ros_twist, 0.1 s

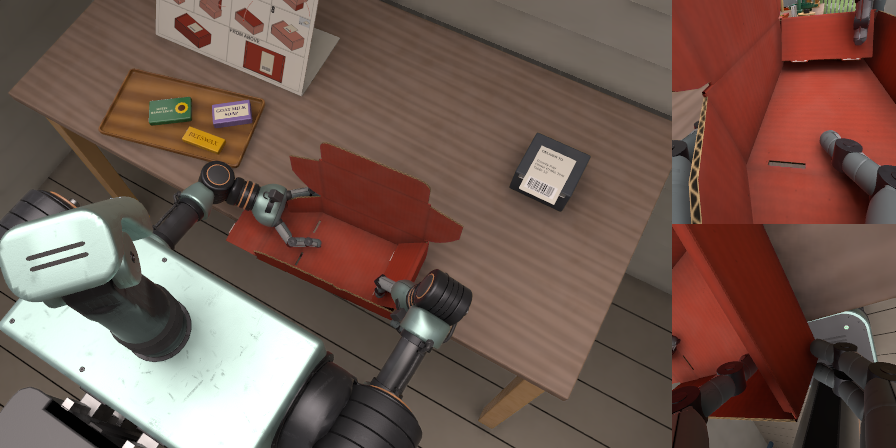R 347 -123 822, 2 40 -92, -32 -87 -38, 45, tips 0 -31 145, 12 30 146, -12 32 146. L 434 93 800, 25 -90 -37, -97 -21 -14, 66, tips 0 40 145, 12 -44 147, -12 -41 147. Base. Camera 15 -281 2030, 32 26 -91, 52 -85 -6

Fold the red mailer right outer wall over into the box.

right_twist: {linear: {x: 0.041, y: 0.011, z: -0.013}, angular: {x: -0.03, y: -0.20, z: 0.96}}
right_gripper: {position: 0.026}
right_thumb: {thumb_x: 0.000, thumb_y: 0.000, thumb_z: 0.000}
right_index: {index_x: 0.000, index_y: -0.029, index_z: -0.007}
right_middle: {middle_x: 0.000, middle_y: 0.000, middle_z: 0.000}
left_twist: {linear: {x: 0.000, y: 0.000, z: 0.000}, angular: {x: 0.00, y: 0.00, z: 0.00}}
left_gripper: {position: 0.065}
left_thumb: {thumb_x: 0.000, thumb_y: 0.000, thumb_z: 0.000}
left_index: {index_x: 0.000, index_y: 0.000, index_z: 0.000}
left_middle: {middle_x: 0.000, middle_y: 0.000, middle_z: 0.000}
cmd_vel: {linear: {x: 0.000, y: 0.000}, angular: {z: 0.00}}
